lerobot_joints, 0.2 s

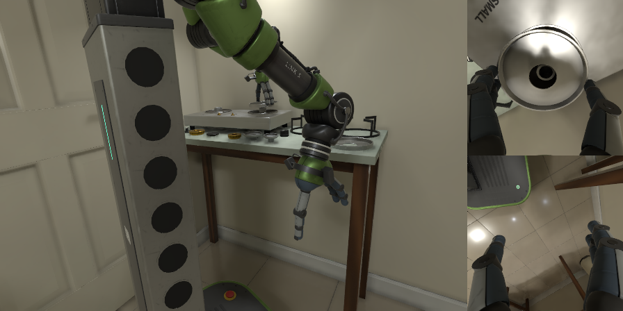R joints 8 -25 79 -4 -79 -6, 193 -238 751, 25 0 -97, 97 0 25, 126, tips 0 -75 146, 12 74 147, -12 74 147. L joints 14 15 74 -34 -68 -114, 569 398 951, 3 -3 -100, 31 95 -2, 126, tips 0 72 146, 12 -78 144, -12 -78 145. Torso joints 831. Base. Camera -250 -578 1056, 52 81 -28, 83 -56 -6
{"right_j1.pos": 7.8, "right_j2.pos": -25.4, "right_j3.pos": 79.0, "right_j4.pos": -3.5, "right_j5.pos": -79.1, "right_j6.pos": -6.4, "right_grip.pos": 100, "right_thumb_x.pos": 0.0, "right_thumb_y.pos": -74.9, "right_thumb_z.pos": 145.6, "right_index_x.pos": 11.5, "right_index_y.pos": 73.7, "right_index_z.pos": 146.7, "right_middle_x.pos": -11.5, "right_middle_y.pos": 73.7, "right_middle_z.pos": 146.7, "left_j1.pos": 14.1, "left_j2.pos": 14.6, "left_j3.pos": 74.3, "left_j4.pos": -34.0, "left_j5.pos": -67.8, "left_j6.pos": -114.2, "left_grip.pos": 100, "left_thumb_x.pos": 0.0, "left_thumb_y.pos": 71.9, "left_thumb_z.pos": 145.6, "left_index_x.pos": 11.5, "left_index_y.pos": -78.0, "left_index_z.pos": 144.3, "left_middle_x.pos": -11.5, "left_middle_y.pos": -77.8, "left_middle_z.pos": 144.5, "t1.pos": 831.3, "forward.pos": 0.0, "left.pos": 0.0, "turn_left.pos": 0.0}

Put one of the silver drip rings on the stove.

{"right_j1.pos": 7.8, "right_j2.pos": -25.4, "right_j3.pos": 79.0, "right_j4.pos": -3.6, "right_j5.pos": -79.1, "right_j6.pos": -6.4, "right_grip.pos": 100, "right_thumb_x.pos": 0.0, "right_thumb_y.pos": -74.8, "right_thumb_z.pos": 145.6, "right_index_x.pos": 11.5, "right_index_y.pos": 73.6, "right_index_z.pos": 146.8, "right_middle_x.pos": -11.5, "right_middle_y.pos": 73.6, "right_middle_z.pos": 146.8, "left_j1.pos": 14.2, "left_j2.pos": 14.3, "left_j3.pos": 74.5, "left_j4.pos": -34.1, "left_j5.pos": -67.3, "left_j6.pos": -113.9, "left_grip.pos": 94, "left_thumb_x.pos": 0.0, "left_thumb_y.pos": 57.6, "left_thumb_z.pos": 149.7, "left_index_x.pos": 11.5, "left_index_y.pos": -64.3, "left_index_z.pos": 149.1, "left_middle_x.pos": -11.5, "left_middle_y.pos": -65.4, "left_middle_z.pos": 148.9, "t1.pos": 831.3, "forward.pos": 0.0, "left.pos": 0.0, "turn_left.pos": 0.0}
